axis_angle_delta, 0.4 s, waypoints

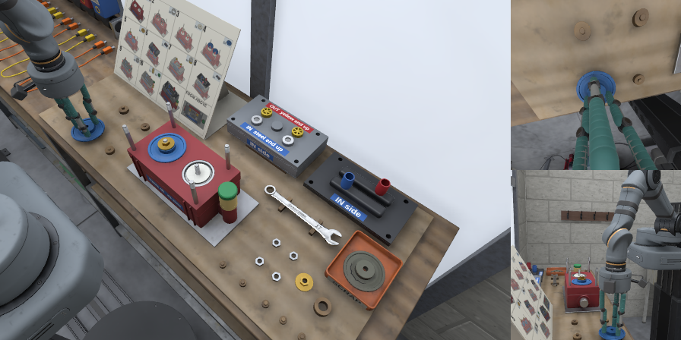R 342 380 892, 1 0 -100, 50 -87 0, 38. Base. Camera 155 -365 1560, 46 37 -81, 65 -76 2

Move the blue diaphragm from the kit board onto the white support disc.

position: 0.3 -1.9 8.4; rotation: 0.50 -0.65 0.57 0.1; gripper: 3.6
base: 0.0 0.0 0.0
